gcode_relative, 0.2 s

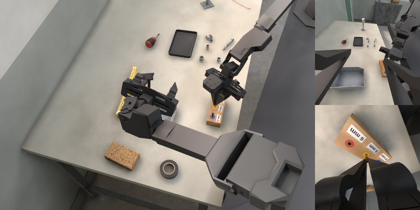R 313 81 61, 16 38 -91, -92 40 0, 3. L 442 212 290, 4 -90 -44, -99 2 -14, 66. Camera 188 636 938, 30 -45 -84, -90 -43 -10

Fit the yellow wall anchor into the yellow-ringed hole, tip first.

T1 G91 G1 X0.1 Y0.4 Z-4.1 A0.0 B0.0 C0.1 S0.0
